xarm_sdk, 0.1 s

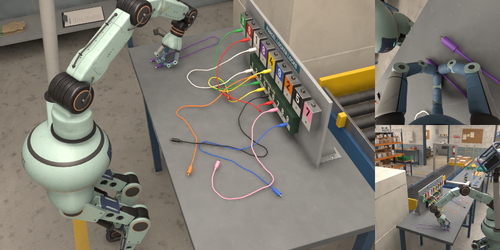R 352 321 857, -54 -18 -82, 78 25 -57, 6, tips 0 -11 130, 9 5 132, -10 5 132. Base. Camera 71 -1322 2088, 16 70 -70, 96 -28 -6
arm.set_servo_cartesian([351.9, 320.7, 856.6, -145.2, 0.3, 107.7])
arm.set_gripper_position(36)
arm.move_thumb(0.0, -11.4, 130.4)
arm.move_index(9.4, 4.7, 132.3)
arm.move_middle(-9.9, 5.0, 132.2)
base.move(0.0, 0.0, 0.0)

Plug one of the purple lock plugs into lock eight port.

arm.set_servo_cartesian([356.2, 312.7, 887.3, -147.9, -1.3, 108.2])
arm.set_gripper_position(0)
arm.move_thumb(0.0, -10.4, 130.9)
arm.move_index(5.3, 3.0, 129.6)
arm.move_middle(-5.5, 3.3, 129.4)
base.move(0.1, 0.0, 0.0)
